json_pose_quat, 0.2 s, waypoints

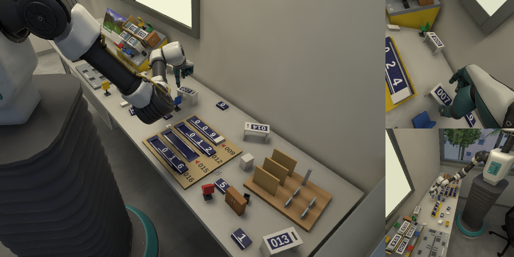R 458 -453 127, 4 -1 -100, 93 -35 4, 37, tips 15 11 124, 15 83 126, 6 43 74, -10 40 66, -22 39 60. Base. Camera -559 -440 754, 74 -4 -68, -7 -100 -1
{"arm": {"position": [0.458, -0.453, 0.127], "rotation": [0.015, 0.822, 0.568, 0.016], "gripper": 0.037, "thumb": [0.015, 0.011, 0.124], "index": [0.015, 0.083, 0.126], "middle": [0.006, 0.043, 0.074], "ring": [-0.010, 0.040, 0.066], "little": [-0.022, 0.039, 0.060]}, "base": [0.000, 0.000, 0.000]}

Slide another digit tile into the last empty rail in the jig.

{"arm": {"position": [0.444, -0.484, 0.120], "rotation": [0.012, 0.850, 0.526, 0.012], "gripper": 0.038, "thumb": [0.015, 0.010, 0.124], "little": [-0.021, 0.039, 0.059]}}
